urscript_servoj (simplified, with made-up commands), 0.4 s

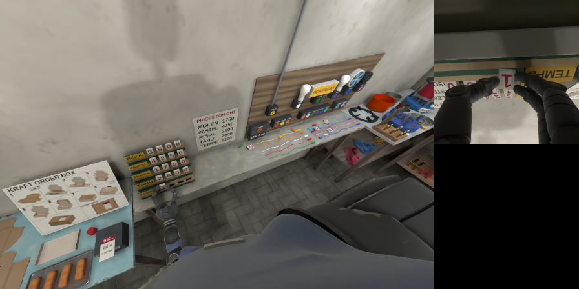R joints -1 6 -69 91 68 6 -79, 586 138 63, 100 2 10, -3 99 10, 28, tips 0 -25 176, 15 25 177, -15 25 177. Torso joints 852. Base. Head -21 49. Camera 125 -31 885, 62 -23 -75, -36 -93 0
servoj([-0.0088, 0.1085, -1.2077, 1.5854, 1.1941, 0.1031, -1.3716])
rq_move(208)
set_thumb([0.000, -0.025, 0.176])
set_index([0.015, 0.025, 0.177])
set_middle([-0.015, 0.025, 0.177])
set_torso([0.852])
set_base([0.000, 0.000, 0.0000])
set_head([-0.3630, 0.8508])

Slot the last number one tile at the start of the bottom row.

servoj([-0.0096, 0.1052, -1.2053, 1.5734, 1.1932, 0.1072, -1.3645])
rq_move(201)
set_thumb([0.000, -0.028, 0.176])
set_index([0.015, 0.027, 0.177])
set_middle([-0.015, 0.028, 0.177])
set_base([0.000, 0.000, 0.0001])
